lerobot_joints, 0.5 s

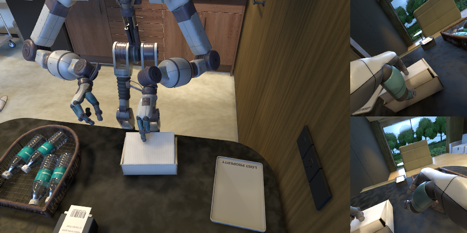R joints 20 42 -48 131 -22 -60 117, 546 -57 175, 51 59 -63, 83 -53 18, 10, tips 21 37 153, 23 79 155, 9 55 93. L joints 12 30 -28 128 -12 -70 47, 556 155 113, 30 2 -95, -95 -8 -30, 34, tips 22 -21 153, 21 -96 154, 9 -54 88. Torso joints 538. Base. Camera 1261 335 910, -72 -5 -70, -7 100 0
{"right_j1.pos": 20.3, "right_j2.pos": 41.7, "right_j3.pos": -47.6, "right_j4.pos": 131.1, "right_j5.pos": -22.4, "right_j6.pos": -60.0, "right_j7.pos": 117.0, "right_grip.pos": 8, "right_thumb_x.pos": 21.3, "right_thumb_y.pos": 36.7, "right_thumb_z.pos": 153.2, "right_index_x.pos": 23.2, "right_index_y.pos": 79.0, "right_index_z.pos": 154.8, "right_middle_x.pos": 8.7, "right_middle_y.pos": 54.5, "right_middle_z.pos": 92.6, "left_j1.pos": 12.0, "left_j2.pos": 30.1, "left_j3.pos": -28.1, "left_j4.pos": 128.0, "left_j5.pos": -11.6, "left_j6.pos": -69.8, "left_j7.pos": 46.9, "left_grip.pos": 29, "left_thumb_x.pos": 22.3, "left_thumb_y.pos": -20.7, "left_thumb_z.pos": 153.0, "left_index_x.pos": 21.3, "left_index_y.pos": -96.4, "left_index_z.pos": 154.3, "left_middle_x.pos": 9.0, "left_middle_y.pos": -54.3, "left_middle_z.pos": 88.4, "t1.pos": 537.7, "forward.pos": 0.0, "left.pos": 0.0, "turn_left.pos": 0.0}

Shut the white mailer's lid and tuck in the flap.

{"right_j1.pos": 20.3, "right_j2.pos": 41.8, "right_j3.pos": -47.6, "right_j4.pos": 131.0, "right_j5.pos": -22.4, "right_j6.pos": -59.9, "right_j7.pos": 117.0, "right_grip.pos": 8, "right_thumb_x.pos": 21.6, "right_thumb_y.pos": 36.7, "right_thumb_z.pos": 152.9, "right_index_x.pos": 23.8, "right_index_y.pos": 79.1, "right_index_z.pos": 154.8, "right_middle_x.pos": 8.7, "right_middle_y.pos": 54.5, "right_middle_z.pos": 92.8, "left_j1.pos": 13.9, "left_j2.pos": 30.0, "left_j3.pos": -28.5, "left_j4.pos": 124.9, "left_j5.pos": -4.8, "left_j6.pos": -73.4, "left_j7.pos": 45.1, "left_grip.pos": 31, "left_thumb_x.pos": 21.4, "left_thumb_y.pos": -19.9, "left_thumb_z.pos": 153.0, "left_index_x.pos": 20.5, "left_index_y.pos": -100.9, "left_index_z.pos": 154.3, "left_middle_x.pos": 8.3, "left_middle_y.pos": -54.2, "left_middle_z.pos": 92.8, "t1.pos": 538.0, "forward.pos": 0.0, "left.pos": 0.0, "turn_left.pos": 0.0}
